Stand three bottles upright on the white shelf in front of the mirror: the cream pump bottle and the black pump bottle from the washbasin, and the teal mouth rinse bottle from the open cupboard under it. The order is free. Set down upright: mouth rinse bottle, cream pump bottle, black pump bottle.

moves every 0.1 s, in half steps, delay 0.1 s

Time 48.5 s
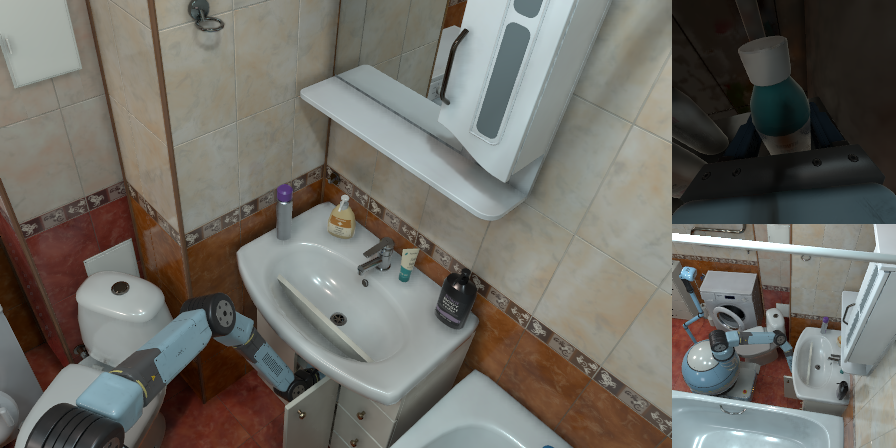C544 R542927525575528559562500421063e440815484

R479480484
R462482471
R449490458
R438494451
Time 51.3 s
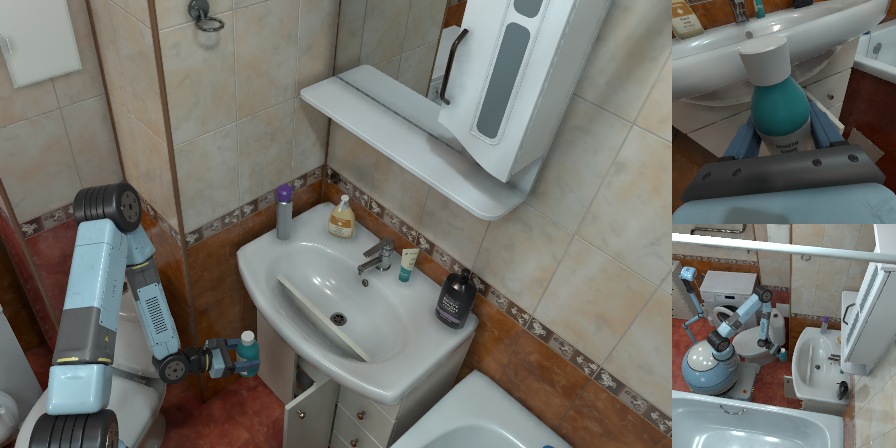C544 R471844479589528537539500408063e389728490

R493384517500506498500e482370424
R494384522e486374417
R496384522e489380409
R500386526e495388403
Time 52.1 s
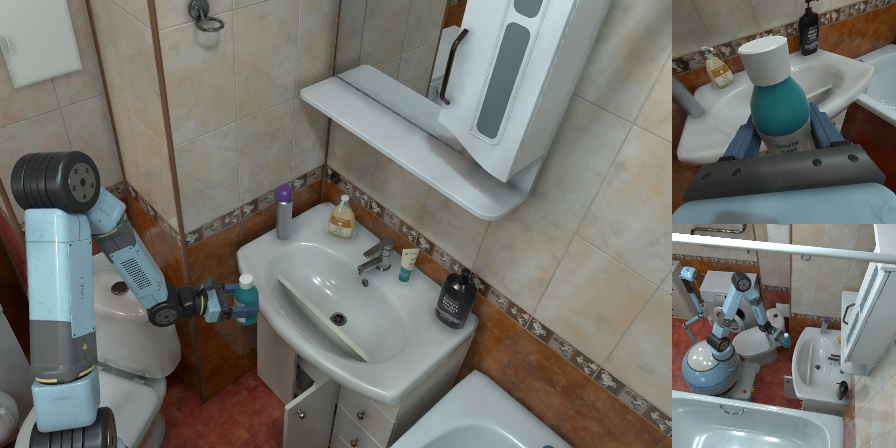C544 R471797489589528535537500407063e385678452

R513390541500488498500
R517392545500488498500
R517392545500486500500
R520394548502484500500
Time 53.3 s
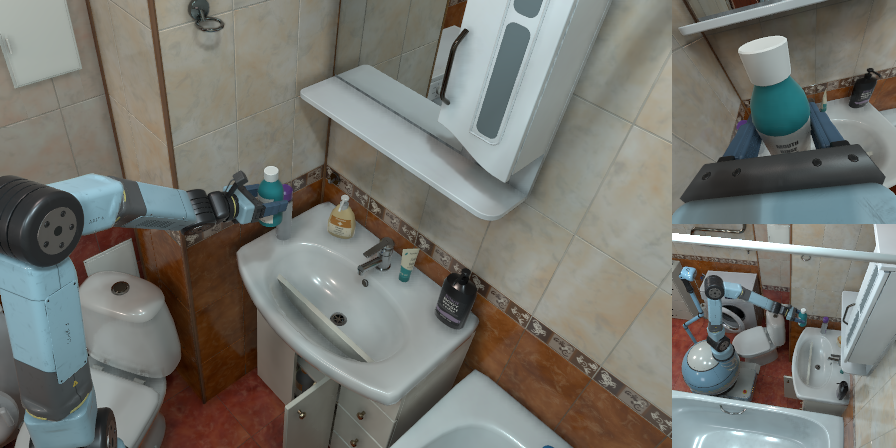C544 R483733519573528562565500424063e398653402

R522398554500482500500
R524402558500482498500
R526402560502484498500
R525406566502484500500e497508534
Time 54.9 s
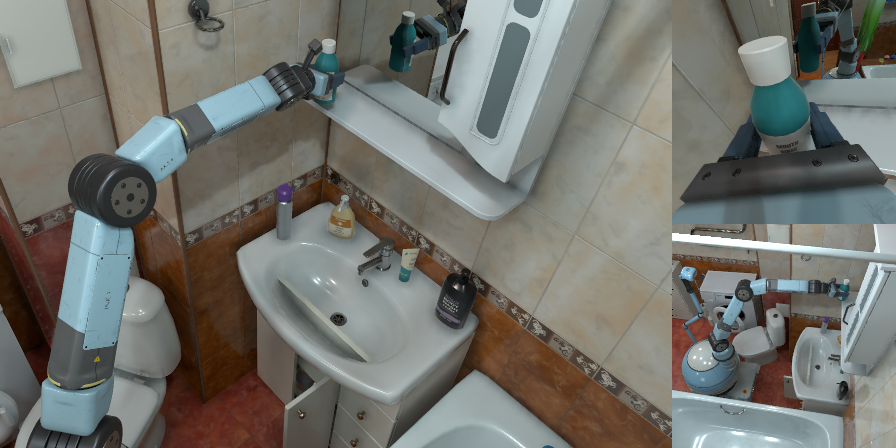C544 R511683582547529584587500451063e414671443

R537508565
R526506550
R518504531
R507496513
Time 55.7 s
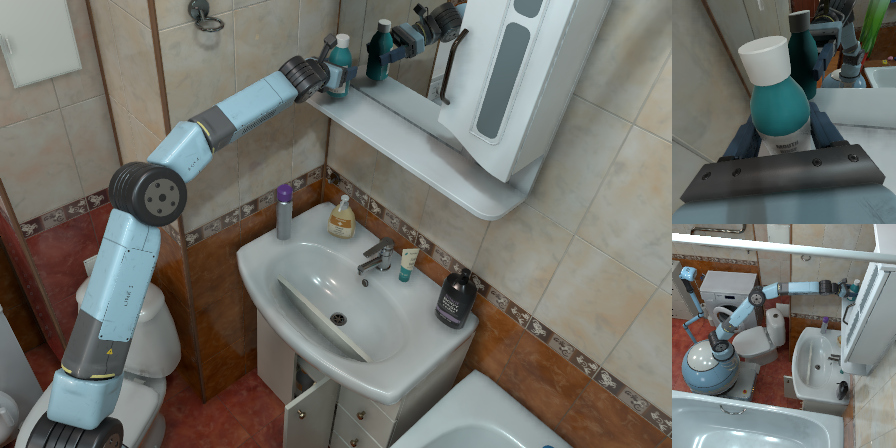C544 R518686595547528584587500451063e423687460

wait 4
R498494496
hold
hold
hold
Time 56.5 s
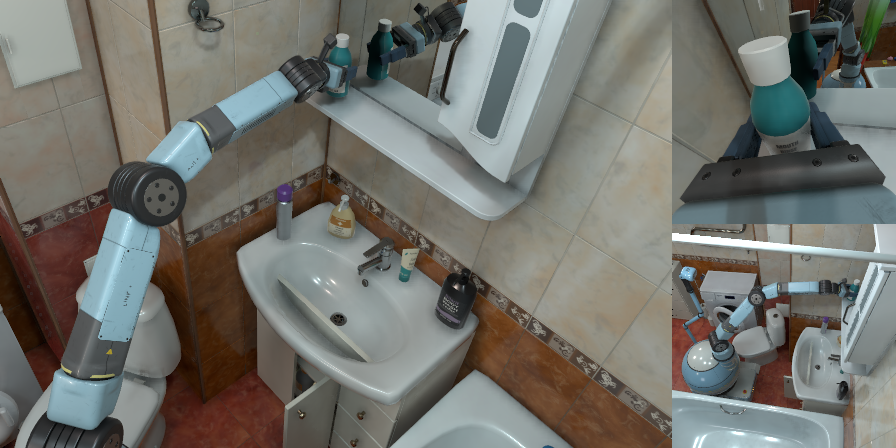C544 R518686595547528584587500451063e423687459

R498496498
R498500498
R498504498
R498508498
R498506498
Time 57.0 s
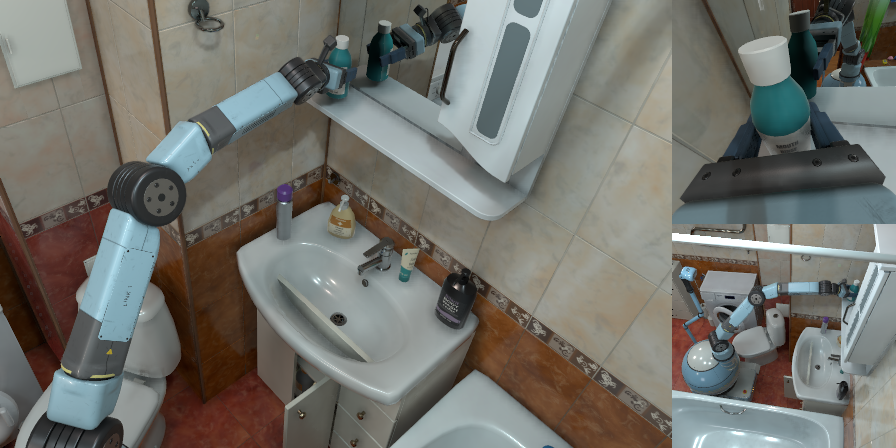C544 R518688595547528584587500451063e423687459

R498506498
R498506498
R498508498
R498506498
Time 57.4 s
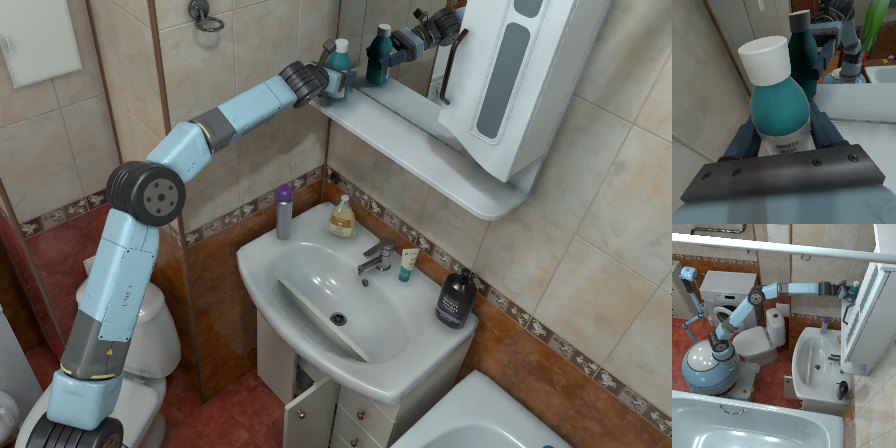C544 R518690595547528584587500451063e423686459

R498506500
R498506500
R500508498
R498496498
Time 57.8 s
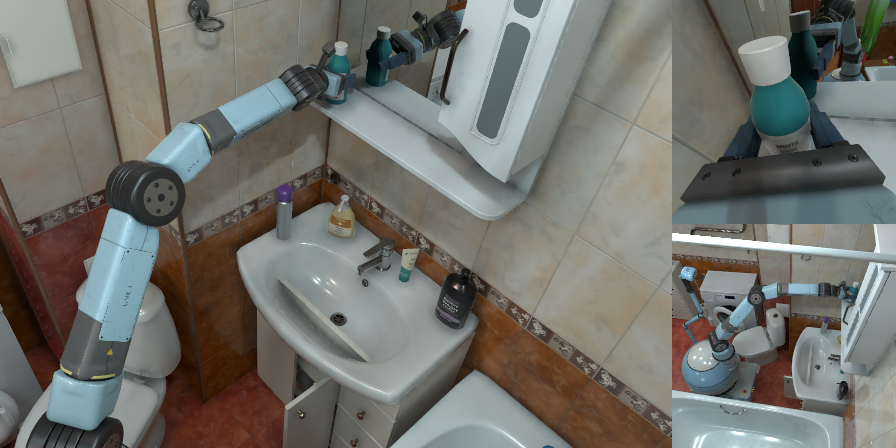C544 R518691595547527584587500451063e423686458

hold
hold
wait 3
R500496498500500500518
hold
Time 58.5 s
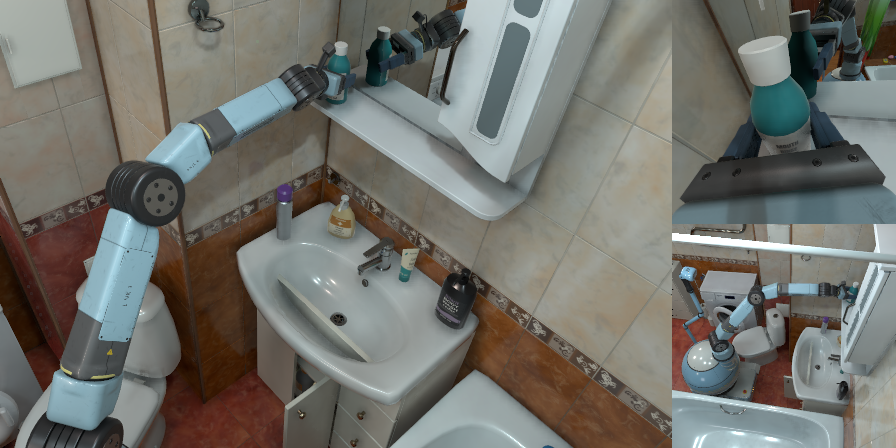C544 R518692595547528584587500451063e422686459

hold
hold
R498496498
R491496485
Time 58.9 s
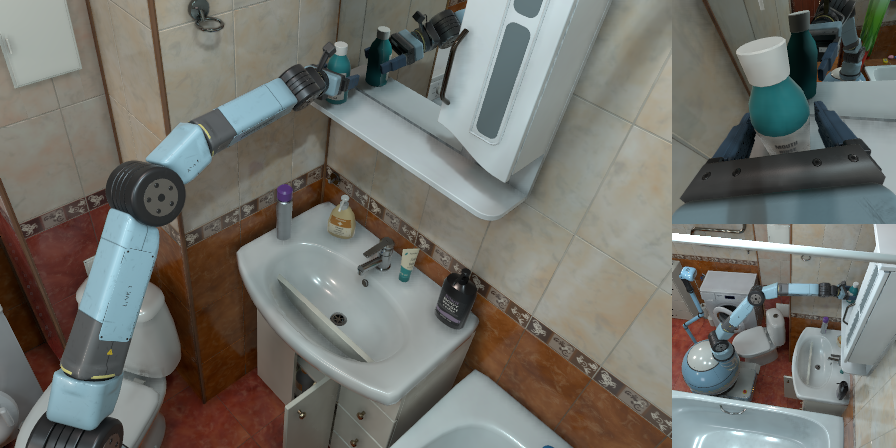C544 R518691595547528584587500451081e423686459

R482496471
R470492450
R463496433
R454502416
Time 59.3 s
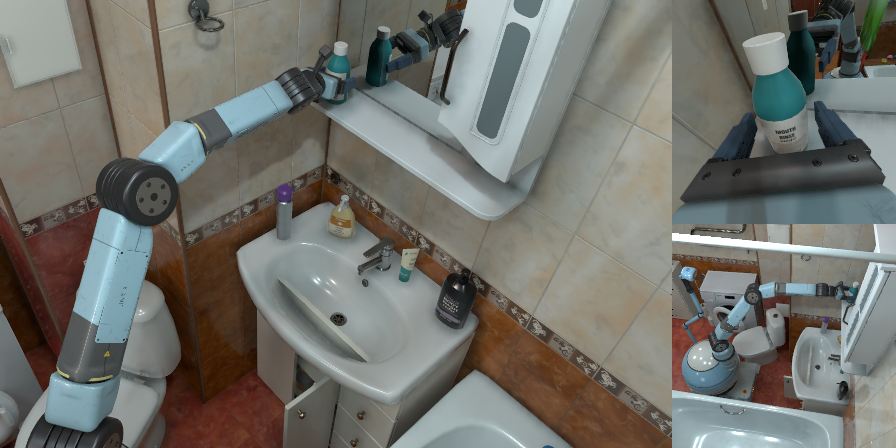C544 R515692590547528584587500451081e420680452

R451516410498500502473
R452536414
R458556425496502504500
R466576443494504504500
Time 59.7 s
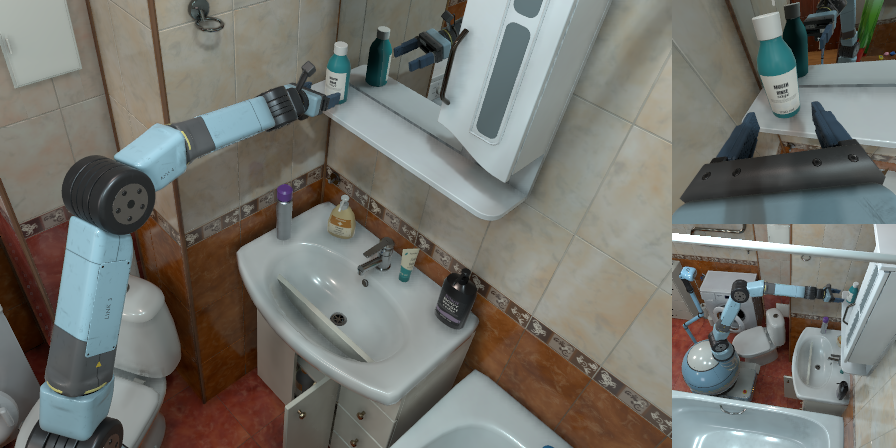C544 R506695572547528584587500451070e416665432

R471590460494504504500e540486451
R486602471494506504500e552498470
R487604481494504504500e553508486
R497606486494502504500e556514498
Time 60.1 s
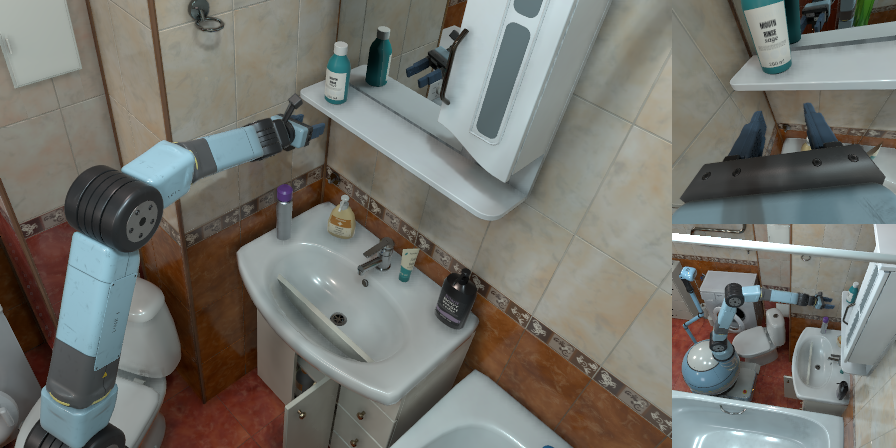C544 R500713563549532581585500448054e424661420

R501606488496500504500e560520505
R509606491498498504500e566526509
R514606495498496504500e573532512
R520604498498496502500e581540514
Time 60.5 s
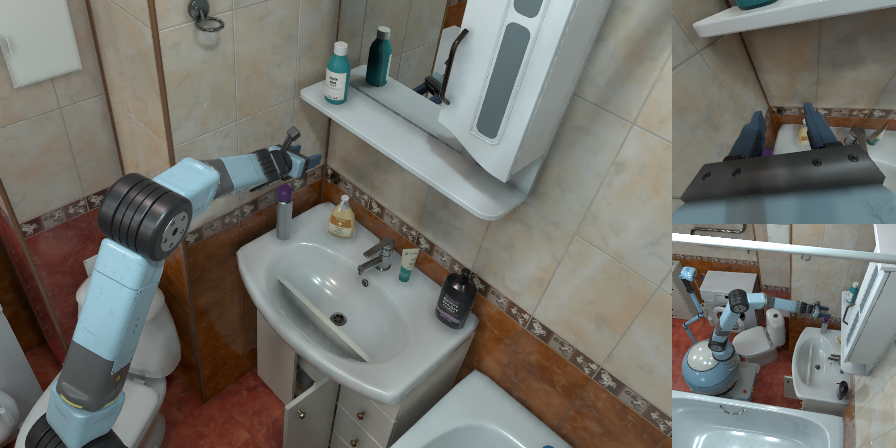C544 R500736560549536579585500447054e437665420

R524602502498494500500e595550511
R532600504500492500500e620566501
R538600505502490500500e641584491
R544594507502488500500e652602479
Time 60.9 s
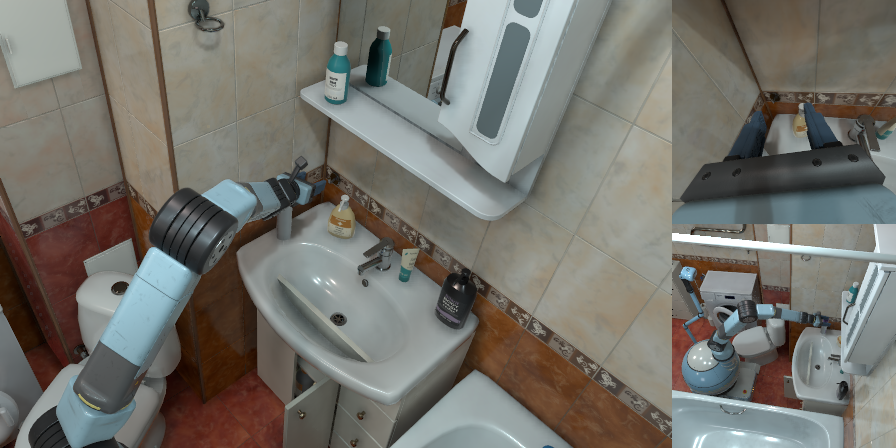C544 R505758561546537581587500451054e456675423

R545590511502486498500e650618475
R545580511504488498500e630618476
R541572513504488498500e618626473
R539564513504488498500e615638465
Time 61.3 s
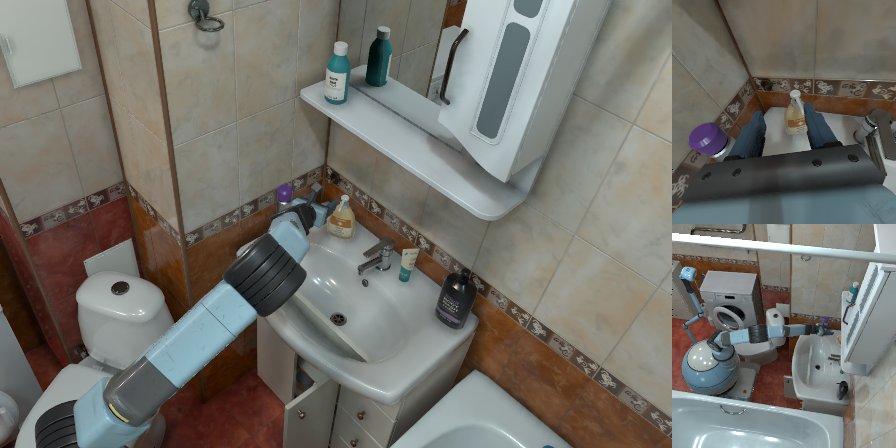C544 R515778563539536585591500458054e485698419

R541564511504488498500e607648462
R535554509504490498500e583636466
R526538506502492500500e554600476
R514520503e531564484
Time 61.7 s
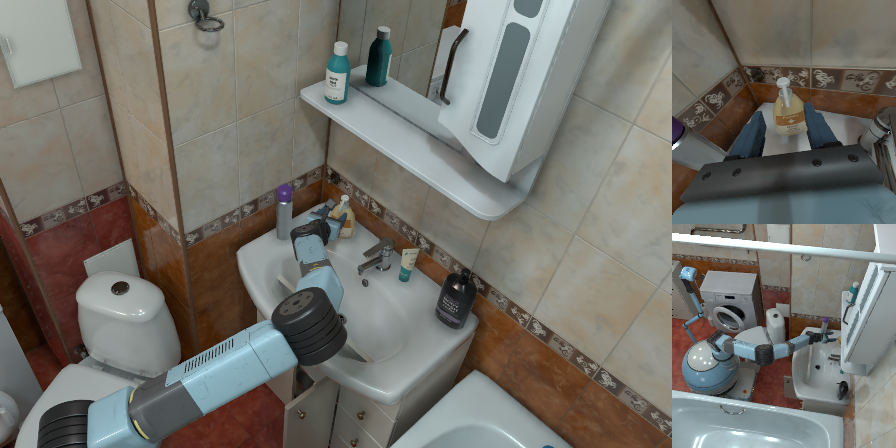C544 R523791566533534588594500465054e506725412

R504508502e517538491
hold
hold
R503498510e506520504
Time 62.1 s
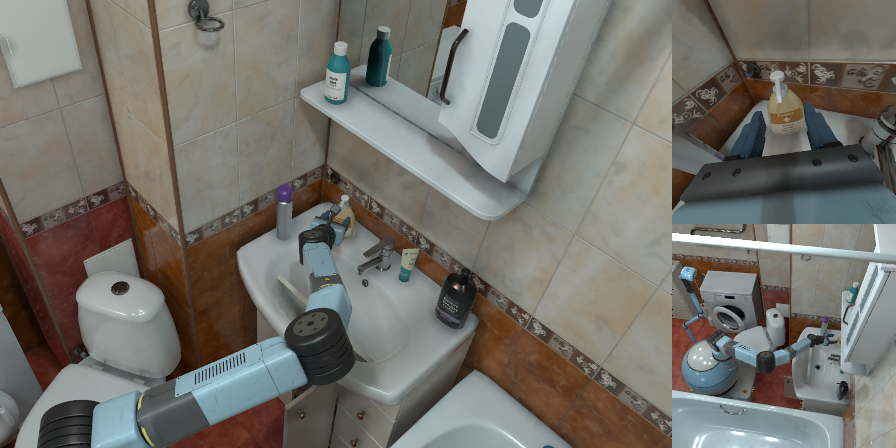C544 R525795566531533589594500467054e510734410

R506500523e507534513
R511500537e504540524
R513498543502500498500e499536534
R514502547e493528542
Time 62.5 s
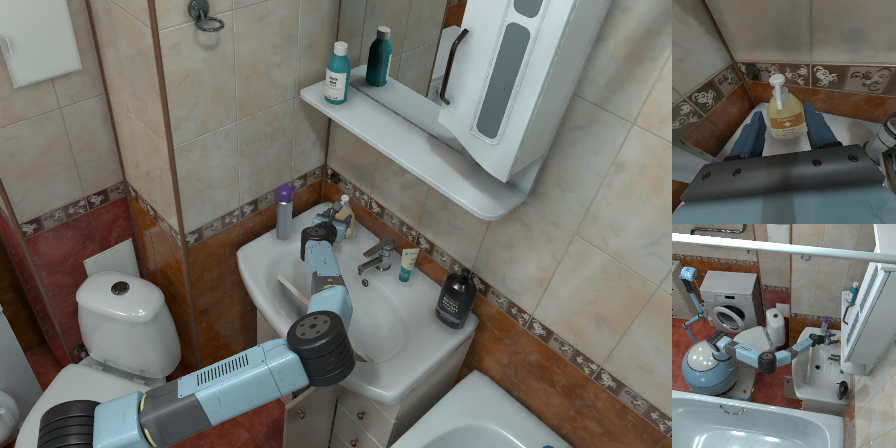C544 R527795571531533589594500467054e511740413

R512500547500502498500e487518545
R512498547
R513498545500502500500
R509498535
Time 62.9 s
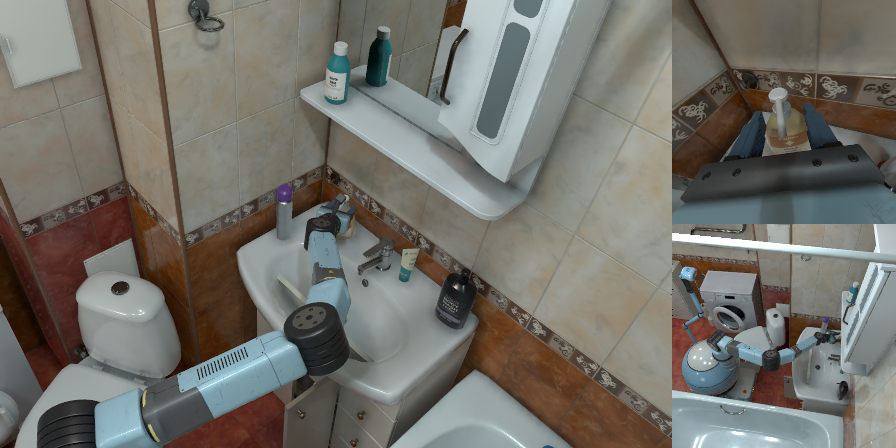C544 R530796581532533589594499466054e509744422

R506498525
R505498510
R500498506
hold
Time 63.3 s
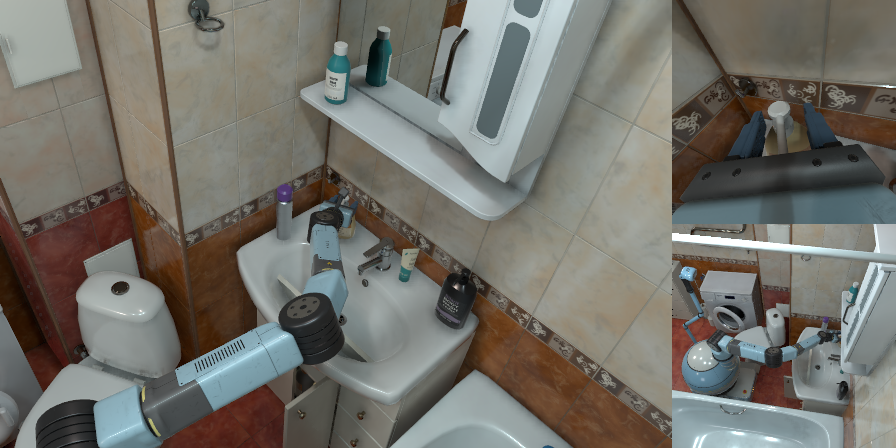C544 R532796587532533589594500466054e506745428

hold
hold
hold
R500496498500500500460
R500496498500500500460
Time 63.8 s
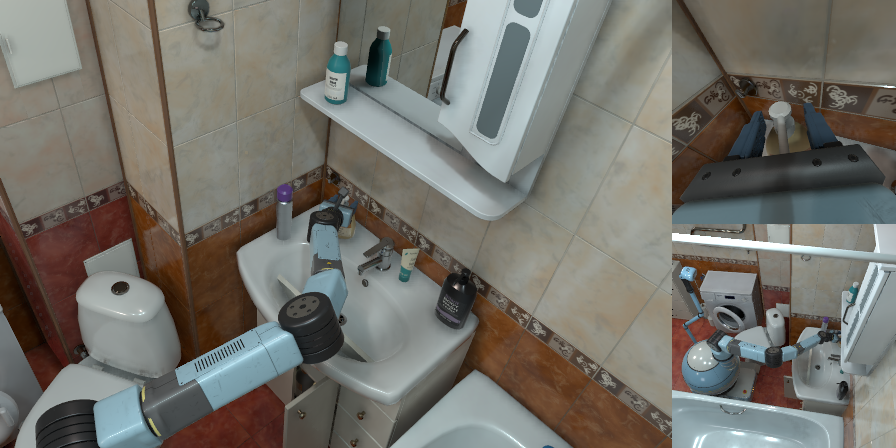C544 R532796587532533589594500466054e506745428

R500496498500500500460
R498496500500500500460
R498496500500500500460
hold
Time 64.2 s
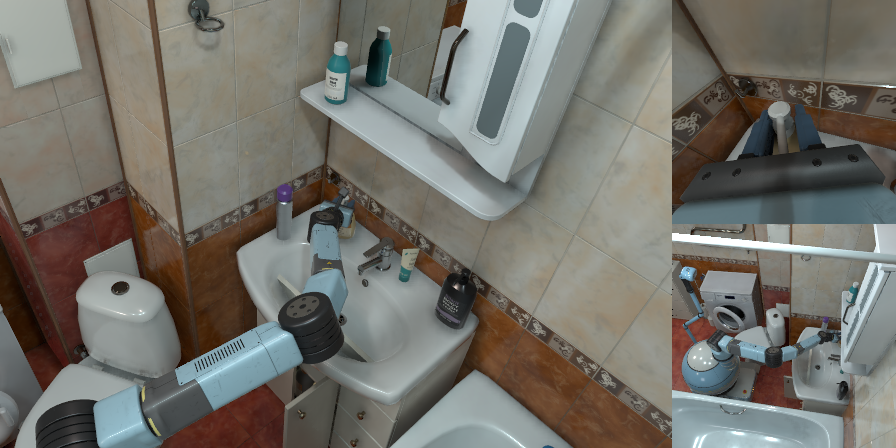C544 R532796587532533589594500466028e506744428

hold
R500496498
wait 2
R498480496
R494464494
